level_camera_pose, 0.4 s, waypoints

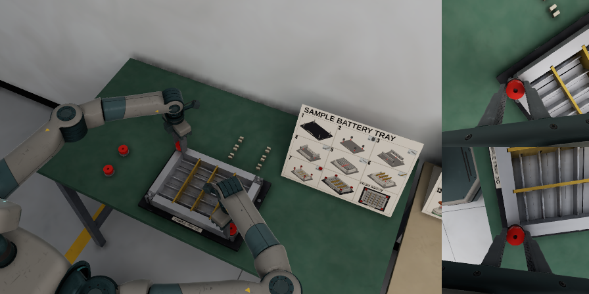R -10 1370 635, 0 100 0, 69 0 73, 35. L -200 1372 987, 0 100 0, 60 0 -80, 37. Base. Camera 1455, -3 81 58, 100 3 0
R497843409500600500569500573035 L450843497500600500560500420037 B500500500

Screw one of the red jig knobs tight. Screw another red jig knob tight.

R497843409500600500544500590047 L450843497500600500581500441047
